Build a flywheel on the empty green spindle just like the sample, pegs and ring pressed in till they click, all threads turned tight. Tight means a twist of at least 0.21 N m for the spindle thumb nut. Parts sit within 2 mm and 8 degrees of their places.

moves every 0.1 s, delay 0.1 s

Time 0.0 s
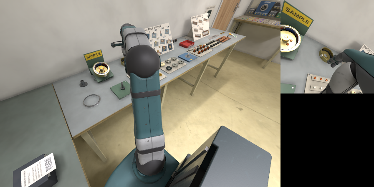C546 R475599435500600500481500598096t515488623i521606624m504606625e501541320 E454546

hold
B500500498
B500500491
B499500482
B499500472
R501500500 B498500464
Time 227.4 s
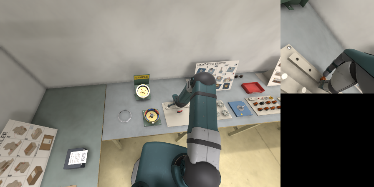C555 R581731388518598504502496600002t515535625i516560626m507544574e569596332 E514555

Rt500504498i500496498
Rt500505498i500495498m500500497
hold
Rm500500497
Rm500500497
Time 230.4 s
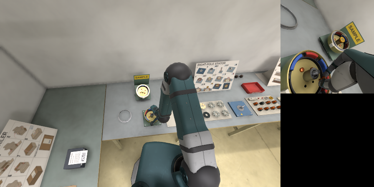C555 R530719354516598512461495592001t515536625i516559626m507544569e536580329 E514555

R500513500
R500511500
R500507500
R500503500
hold
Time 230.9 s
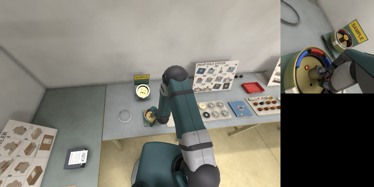C555 R530724354516598512461495592001t515536625i516559626m507544569e535585330 E514555

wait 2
R500501500
R500502500
R500503500
R500503500t502505499m500500499
hold
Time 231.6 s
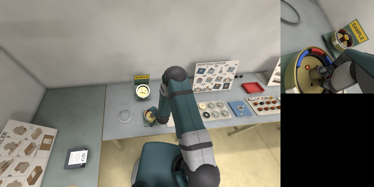C555 R530725354516598512461495592001t515536625i516559626m507544569e535586331 E514555

hold
hold
R500502500
R500504500t500503499i500497499
Rt500501500i500499500
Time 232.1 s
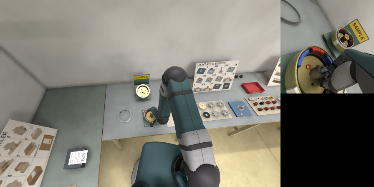C555 R530726354516598512461495592001t516536625i516559626m507544568e535587331 E514555

Rt500499500i500501500
Rt500497500i499503500
Rt500495500i499505500
hold
Ri500502500
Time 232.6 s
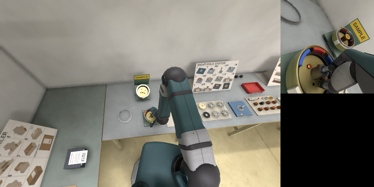C555 R530726354516598512461495592006t516532625i515562626m507544568e535587331 E514555

Rt501497500
hold
hold
R500498499
R500488499
R502476501t500499500i500501500m500500502
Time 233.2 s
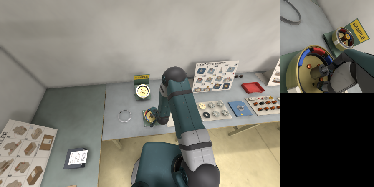C555 R530724354516598512461495592010t516529625i515563626m507544568e535585330 E514555

R509470505500504501500t499500500
R518471510499509503500
R531480517498516505500m500500502
R542490523497521507500
R547498525497522508500m499500502
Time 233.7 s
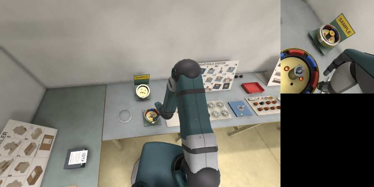C555 R542713360510599507481495598010t516529625i515564626m507544571e546573326 E514555

R549501525498522508500m499500502
R549503525498522508500
R549504524498521508500m500500502
R550505524499521507500
R550506524499520507500
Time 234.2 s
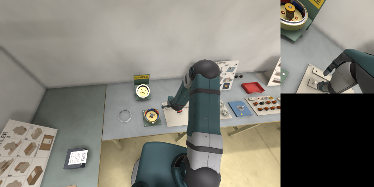C555 R566714373497600501521499598010t516529625i516564626m506544574e562576326 E514555

R549508523500520507500
R548510523500519507500
R547513522500518507500
R544516520500516506500
R531520514500511504500
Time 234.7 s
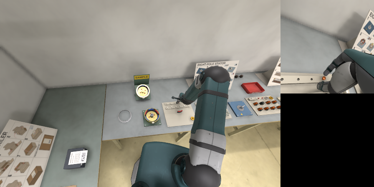C555 R589721386484599503552506585010t516529625i516564626m506544574e575585327 E514555

R518521507501506502500
R508514503501503501500
hold
R502501499
hold
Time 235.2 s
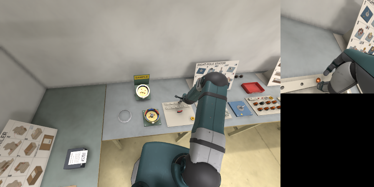C555 R593726388482598505557506582010t516529625i516564626m506544574e578592329 E514555

hold
hold
R499501500504506503500
R499502499508513507500
R499504498511519511500
R498505498513521513500
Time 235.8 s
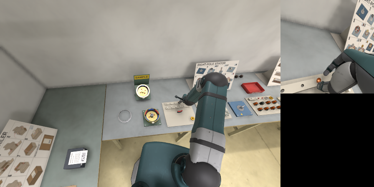C555 R593727388477596515566505575010t516529625i516564626m506544574e578593329 E514555

R498507498513519512500
R499507499511515510500
R499509499506509507500
R500509500503504503500t499507500i500494500
R500506500
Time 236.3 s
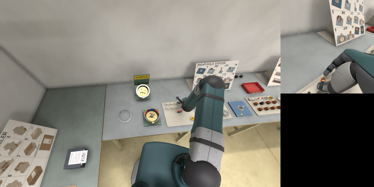C555 R592730388468587538583507555010t515529625i516564626m506544574e579600330 E514555

Rt500507499i501493499
R500501499t500507499i501493499
Rt501504499i501496499
Rt501505498i501495498m500500498
R500500500m500500497
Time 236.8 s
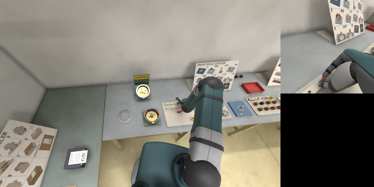C555 R592732388468586539583506555001t515535625i516558626m506544574e579600330 E514555

hold
Ri500496499m500500497
hold
Rm500500497
R500499500
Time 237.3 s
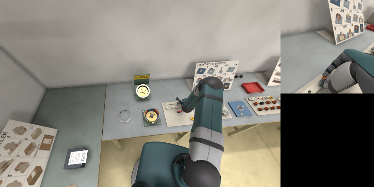C555 R592732388468586539583506555001t515536624i516558626m506544570e579600330 E514555

R500494500
R499488499
R496477497500499500500
R489470493500498500500
R476472485500496500500
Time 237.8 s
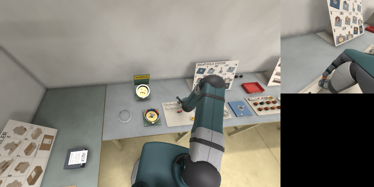C555 R591725387468586539583506556001t515536624i516558626m506544568e578592329 E514555

R463480476500494500500
R455486472500492500500
R453489471499491500500
R452491471499491500500
R451493471500490500500
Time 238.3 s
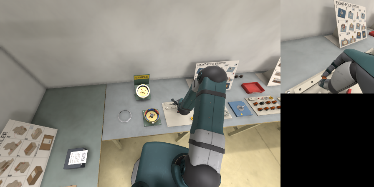C555 R571715374464587534576506565001t515536624i516558626m506544568e567581328 E514555

R450495471500489500500
R450496470500489500500
R451497470500488500500
R451499471500487500500
R451502471499487500500
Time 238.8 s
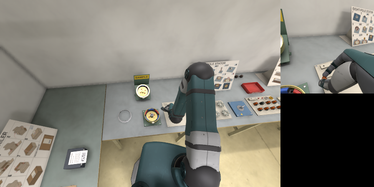C555 R546713358459587526561505579001t515536624i516558626m506544568e552580329 E514555

R455506473499487500500
R468514481500491500500
R483520490500495501500
R493522497
R497520499
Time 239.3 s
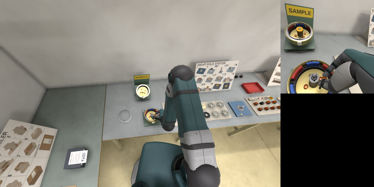C555 R531719347455587519548505588001t515536624i516558626m506544568e541589332 E514555

R499512500
R500505500
hold
Rt500504499
hold
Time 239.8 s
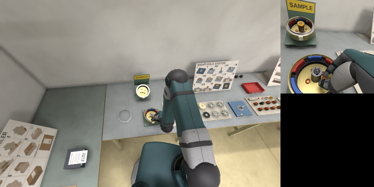C555 R530724348455587519547505588001t515536624i516558626m506544568e540592334 E514555

hold
R501501501
R501501501500500500500
hold
R500500500
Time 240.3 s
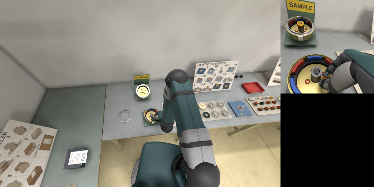C555 R530724348455587519548505588001t515535624i516558626m506544568e540593334 E514555

hold
hold
R500502500
R500503500
R500503500
R500503500
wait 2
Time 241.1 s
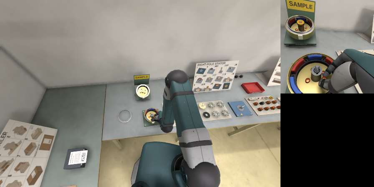C555 R530725348455587519548505588001t515535624i516558626m506544568e540594334 E514555

hold
R500501500
R500503500t500503500
Rt500501500i500499500
Rt500499500i500501500
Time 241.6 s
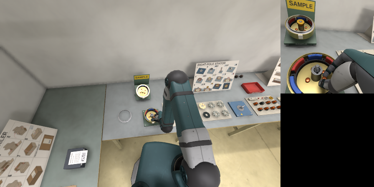C555 R530726348455587519547505588001t515535625i516558625m506544568e540595334 E514555

R499501499t500497499i499504500
hold
hold
Ri500502500
hold
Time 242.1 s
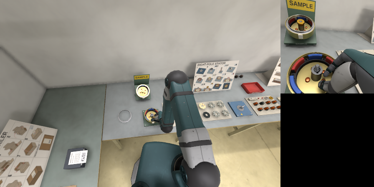C555 R530726348455587519547505588006t515532624i516562625m506544568e540595334 E514555

R500499499
R499488499
R501475500500500500500t500498501i499502500
R510469503500499496500m500500502
R522471506500498492500i500501500
R535480510500496488500m500500502
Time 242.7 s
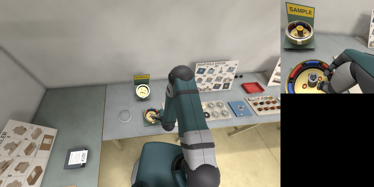C555 R535715349460590518546502589009t515530625i515564625m506544570e545582330 E514555

R545489512499495484500m500500502
R550496514498494482500m500500502
R551500514498493482500m500500502
R551502514497493482500m500500502
R552503514496492483500m500500502
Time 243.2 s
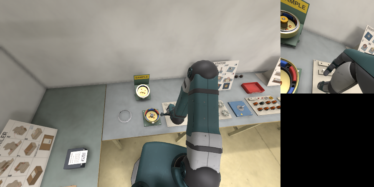C555 R560713356487598512535493593009t515530625i516564626m506544572e561575327 E514555

R552505514495491483500m500500502
R552507514495491483500
R551511513495490484500
R547515512495491485500
R534520508496493489500
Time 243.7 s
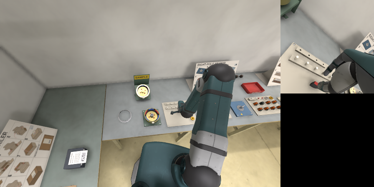C555 R587718363515599503517494598009t515530625i516564626m506544574e575579325 E514555

R520521504497496494500
R509514501499498497500
R504506501
hold
hold
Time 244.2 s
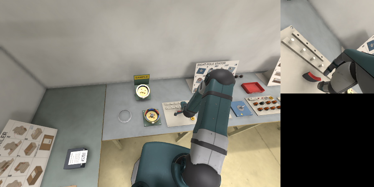C555 R593724364521598502512495599009t515530625i516564626m506544574e579585326 E514555

hold
R496502499500491493500
R492505499500483486500
R490508499501479482500
R490509499501480482500
R493512499501487488500
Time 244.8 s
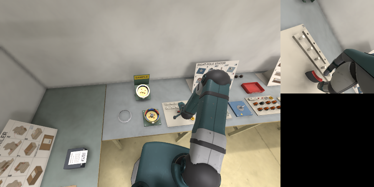C555 R590726364539592510488495599009t515530625i516564626m506544574e576590329 E514555

R497513500501494495500t500506500i500495500
R499509500
Rt500506500i500494500
R500500500500500500500t501506500i501494500
Rt501506500i501494500
